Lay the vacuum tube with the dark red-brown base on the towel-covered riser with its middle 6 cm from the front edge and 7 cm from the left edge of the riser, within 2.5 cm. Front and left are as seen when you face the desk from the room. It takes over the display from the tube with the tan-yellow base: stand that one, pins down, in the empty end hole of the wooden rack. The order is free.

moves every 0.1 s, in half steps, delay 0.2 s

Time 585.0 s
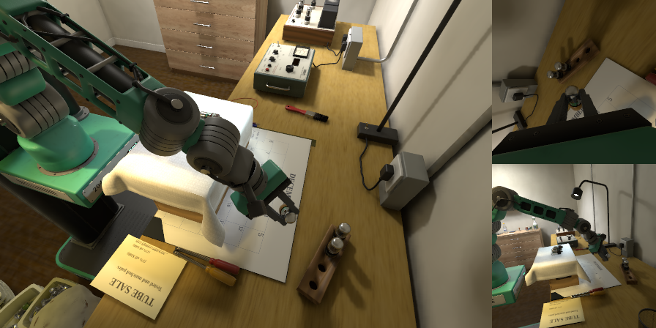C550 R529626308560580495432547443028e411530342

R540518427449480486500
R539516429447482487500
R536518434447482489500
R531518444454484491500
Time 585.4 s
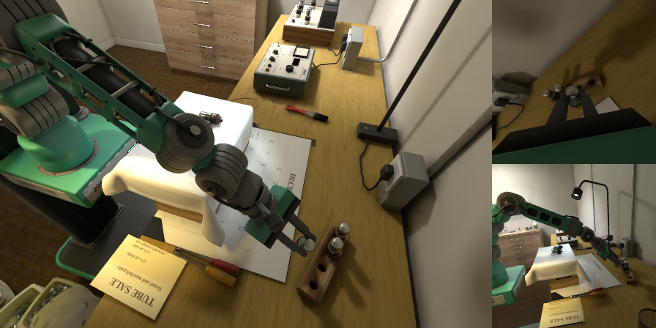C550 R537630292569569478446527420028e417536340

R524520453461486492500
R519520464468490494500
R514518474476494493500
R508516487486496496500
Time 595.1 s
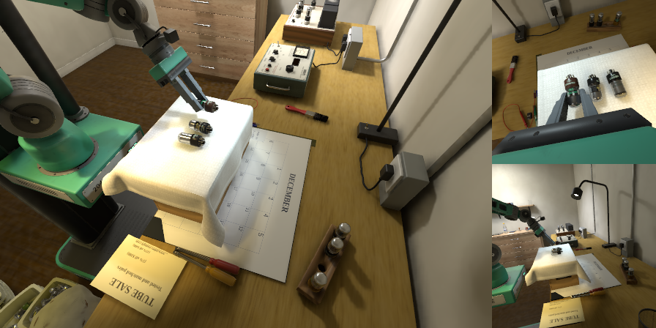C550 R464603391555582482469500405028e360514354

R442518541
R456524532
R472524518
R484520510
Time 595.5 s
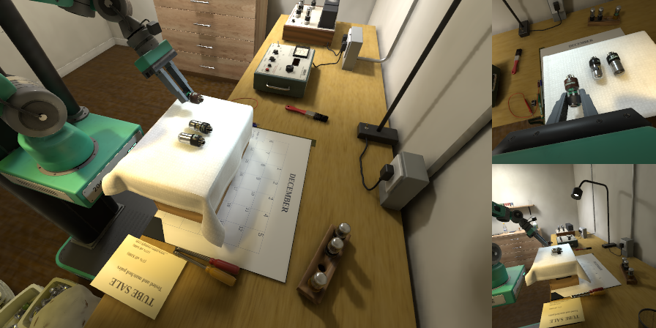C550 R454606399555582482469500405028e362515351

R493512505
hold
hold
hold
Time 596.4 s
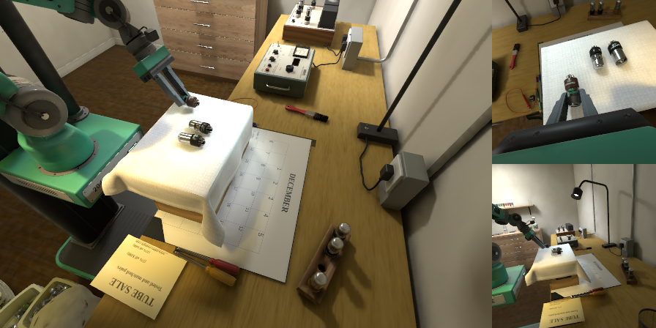C550 R452611400554582482469500405028e363515353

R500512500500500500515
R500506500
hold
hold
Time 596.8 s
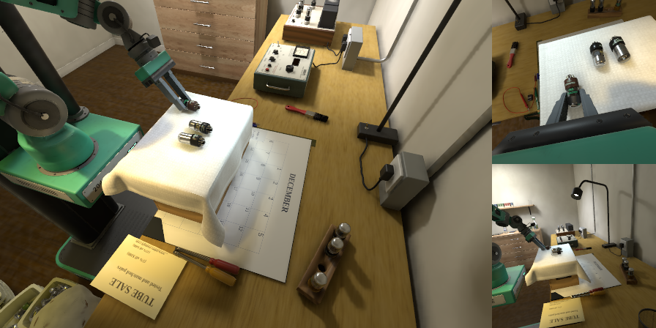C550 R452613400554582482469500405030e364515354

hold
hold
hold
hold
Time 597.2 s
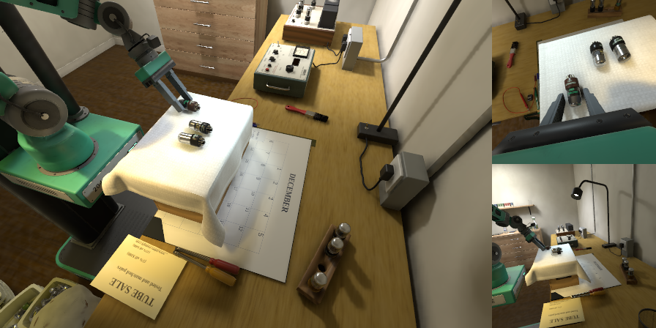C550 R452613400554582482469500405043e364515354

hold
R498492501
R494484502
R491468503
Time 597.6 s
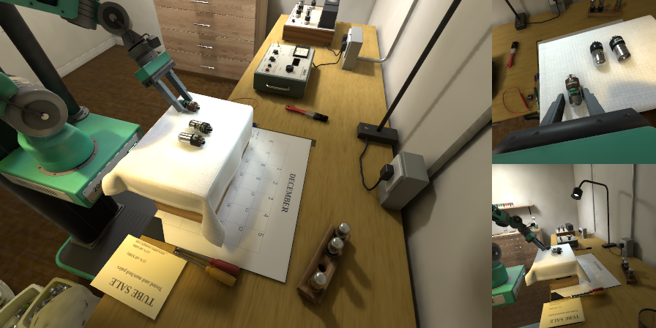C550 R451612400554582482469500405043e364515354

R486454503
R481438507
R475432507
R475434509
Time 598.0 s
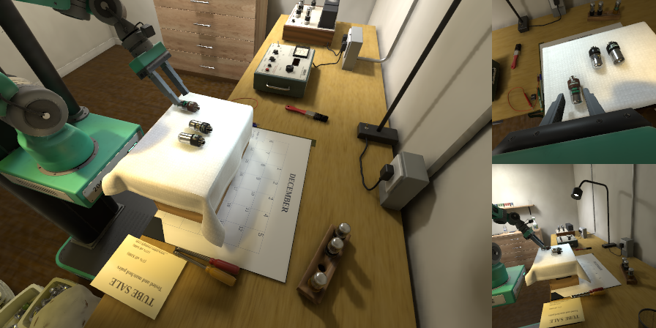C550 R449604401555582482469500405043e362515349

R477442508
R483456506
R489470504
R494486502
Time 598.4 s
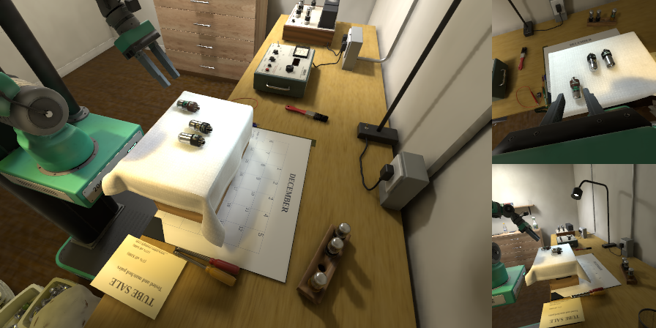C550 R444592403555582482469500405043e362514346

hold
R500500500
hold
hold
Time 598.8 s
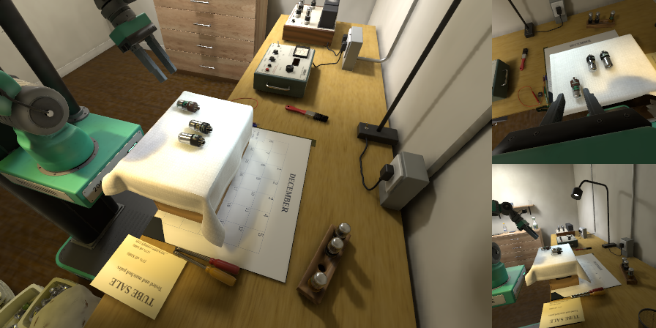C550 R443590403554582482469500405043e363514346

hold
hold
hold
hold
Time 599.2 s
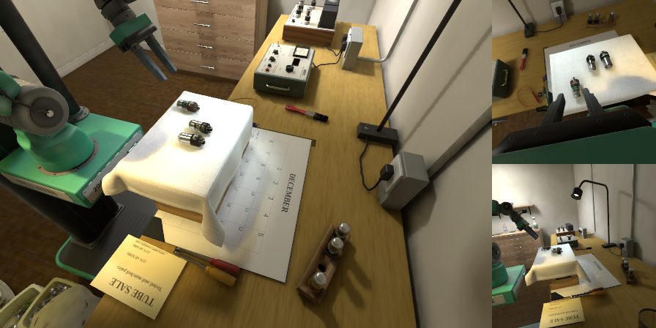C550 R443590403554582482469500405043e363514346

hold
hold
hold
hold
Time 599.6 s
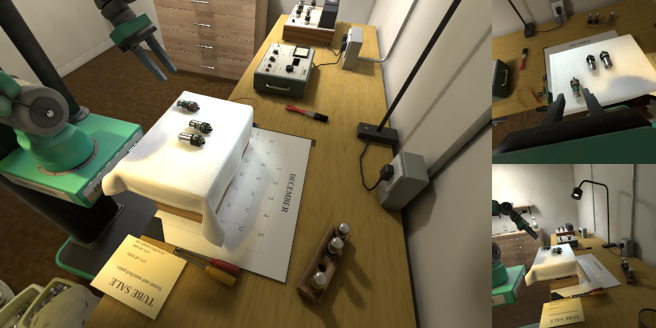C550 R443590403554582482469500405043e363514346

done
